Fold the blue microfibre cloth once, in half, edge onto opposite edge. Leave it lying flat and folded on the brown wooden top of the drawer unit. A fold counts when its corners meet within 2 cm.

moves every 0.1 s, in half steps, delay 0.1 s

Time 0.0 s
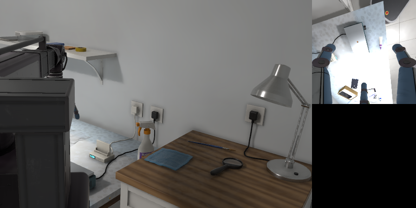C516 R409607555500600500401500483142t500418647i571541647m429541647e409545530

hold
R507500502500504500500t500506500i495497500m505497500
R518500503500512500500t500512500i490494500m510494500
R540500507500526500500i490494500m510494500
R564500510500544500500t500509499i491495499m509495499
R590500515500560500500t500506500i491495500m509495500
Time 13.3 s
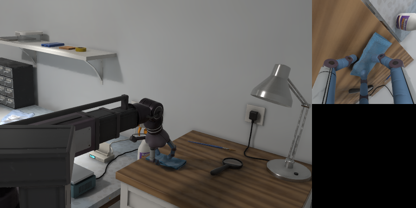C516 R514638541524589539547454575042t500471647i525514646m475514646e483583497

R496474493521500487500
R508474512521500487500
R524480537
R533492553
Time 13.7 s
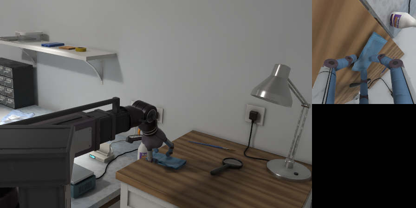C516 R514634541530582549544443569042t500471647i525514646m475514646e480583492

R537506560494500502500
R536520556486500508500
R525532541476500516500
R515538523468500520500
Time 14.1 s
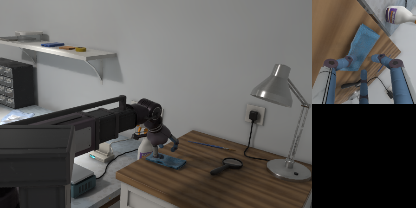C516 R520635550529584546545445571042t500471647i525514646m475514646e488583504

R507534510470500519500
R503524503477500515500
R500512500486500508500
R500506500
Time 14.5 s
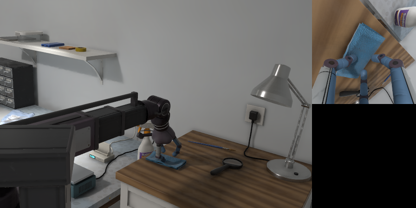C516 R521640552520593532549462578042t500471647i525514646m475514646e494583513

hold
hold
R500500500
hold
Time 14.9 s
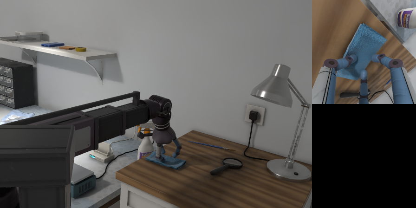C516 R521641552519593531550464579041t500472647i525514646m475514646e494583513

R500496500
R500482500e499484498
R500464500e499464498
R500444500e499450496
R500432500e496444493
R500428500e496442493
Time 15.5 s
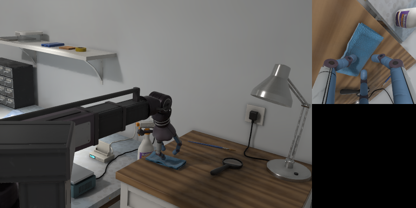C516 R521635552519593531549464579042t500471647i525514646m475514646e494576513

R500432500e498442494
R500442500e502442501
R500460500e504456505
hold
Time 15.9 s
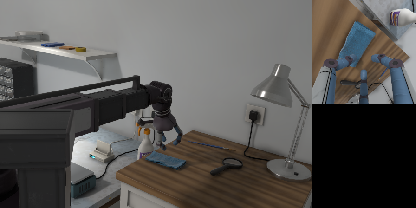C516 R521625552519593531549463579042t500471647i525514646m475514646e494566513

hold
hold
R500500500
hold
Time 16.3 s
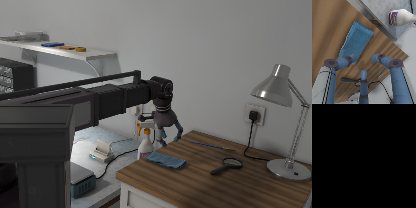C516 R521623552519593531550464579042t500471647i525514646m475514646e494566513

hold
hold
hold
hold
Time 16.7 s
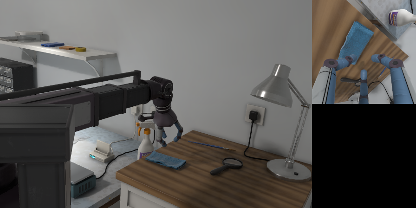C516 R521623552519593531550464579042t500471647i525514646m475514646e494566513

hold
hold
hold
hold
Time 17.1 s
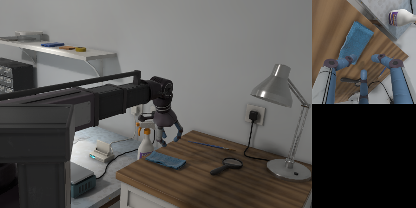C516 R521623552519593531550464579042t500471647i525514646m475514646e494566513

done
